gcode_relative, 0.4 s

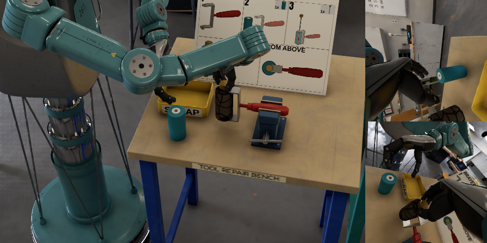R 511 -158 169, 0 0 -100, -52 85 0, 22, tips 16 29 124, 24 67 125, 6 65 124. L 378 -163 152, 63 -30 -72, 42 91 0, 66, tips 15 -7 125, 21 -87 126, 4 -88 125. Base. Camera 494 -1429 1245, -6 72 -69, 100 4 -5

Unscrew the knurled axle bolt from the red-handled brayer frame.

T1 G91 G1 X0.0 Y-0.3 Z2.9 A0.0 B0.1 C-46.9 S28.6
T1 M100 (thumb) 0.8 -3.6 0.4
T1 M100 (index) 0.2 4.7 0.2
T1 M100 (middle) 0.0 3.0 0.3
T2 G91 G1 X0.0 Y0.0 Z0.0 A0.0 B0.0 C0.0 S66.0
